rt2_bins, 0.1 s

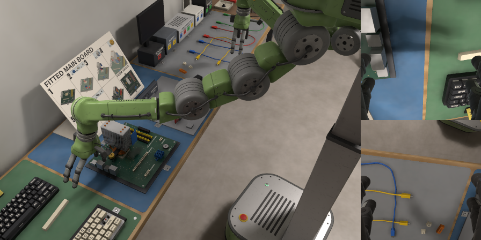R 478 -236 160, 0 0 -100, -34 94 0, 126, tips 18 -74 147, 18 74 147, -18 74 147, -18 -74 147. L 537 647 70, 11 20 -97, -18 97 18, 126, tips 19 74 146, 18 -73 147, -18 -74 146, -18 73 147. Base. Camera -144 958 930, 46 -56 -69, -78 -63 -2

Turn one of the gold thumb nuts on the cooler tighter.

0 128 128 128 128 128 128 0 128 128 128 128 128 128 128 128 128 128 128 128 127 127 128 128 128 139 0 128 128 128 128 128 128 128 128 128 128 128 128 128 128 128
